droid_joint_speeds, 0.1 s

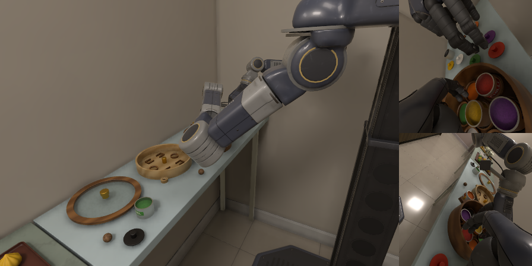R joints 75 68 -92 112 92 -66 -52, 392 -181 114, 14 -1 -99, 13 99 1, 73, tips 15 3 124, 23 91 126, 7 91 125, -10 41 66, -21 40 59. L joints 19 52 -78 91 41 -62 -10, 489 -57 65, 26 10 -96, -34 94 1, 70, tips 15 -4 125, 24 -89 125, 6 -89 126, -10 -42 59, -22 -41 54. Torso joints 622. Base. Camera 30 731 448, 50 -78 -39, -85 -52 -5

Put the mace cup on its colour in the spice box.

[-0.22, -0.01, -0.01, 0.01, -0.13, 0.09, 0.23, 0.24, 0.000, 0.000, 0.000, 0.000, 0.000, 0.000, 0.000, 0.000, 0.000, 0.000, 0.000, 0.000, 0.000, 0.000, 0.000, 0.66, 0.07, -0.08, 0.47, 0.30, -0.22, -0.16, 0.23, 0.000, 0.000, 0.000, 0.000, 0.000, 0.000, 0.000, 0.000, 0.000, 0.000, 0.000, 0.000, 0.000, 0.000, 0.000, 0.004, 0.000, 0.000, 0.00]
